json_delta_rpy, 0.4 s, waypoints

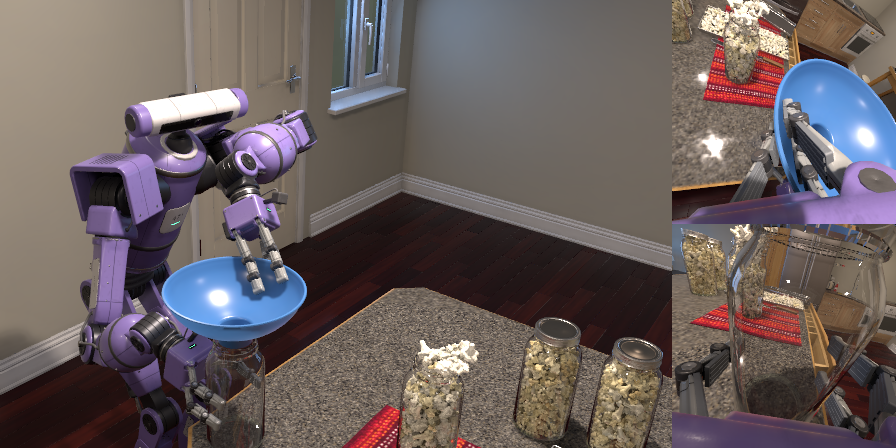R 710 -417 104, 97 5 -23, 5 -100 -1, 112. L 692 -309 316, 68 -33 -66, 11 -84 54, 11. Camera 1529 -1290 1005, -53 75 -40, 81 59 5

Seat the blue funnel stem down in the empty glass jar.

{"right": {"position": {"x": 0.2, "y": -0.1, "z": -0.4}, "rotation": {"roll": 0.1, "pitch": 0.2, "yaw": 0.0}, "grip": 0.81}, "left": {"position": {"x": -0.4, "y": -0.7, "z": -10.3}, "rotation": {"roll": -0.2, "pitch": -0.2, "yaw": -0.1}, "grip": 0.00}}
